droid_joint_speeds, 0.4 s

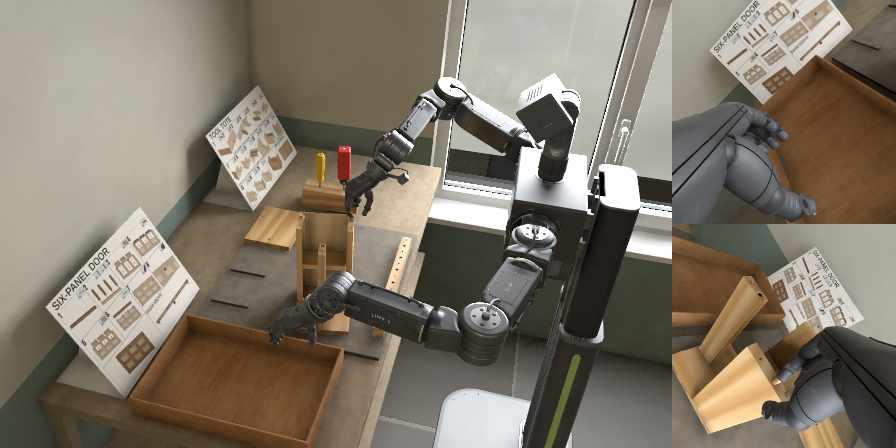R joints 111 20 -100 102 79 -58 54, 508 62 1117, 2 1 -100, 82 58 2, 13, tips 13 21 104, 12 57 104, 6 36 62, -8 34 56, -18 33 50. L joints 89 81 -85 89 84 -57 10, 537 482 1050, -1 -1 -100, -100 0 1, 61, tips 12 -2 105, 18 -76 105, 3 -76 105, -11 -77 102, -23 -78 91. Torso joints 749. Base. Camera 168 1482 2134, 22 -78 -58, -96 -28 2

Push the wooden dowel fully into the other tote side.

[0.04, 0.00, 0.05, -0.02, 0.05, -0.04, -0.04, 0.83, 0.000, 0.000, 0.000, -0.001, 0.001, 0.003, 0.000, 0.000, 0.000, 0.000, 0.000, 0.000, 0.000, 0.000, 0.000, 0.00, 0.01, 0.00, 0.01, 0.00, 0.00, 0.00, 0.24, 0.000, 0.000, 0.000, 0.000, 0.000, 0.000, 0.000, 0.000, 0.000, 0.000, 0.000, 0.000, 0.000, 0.000, 0.000, -0.001, 0.000, 0.000, 0.000]
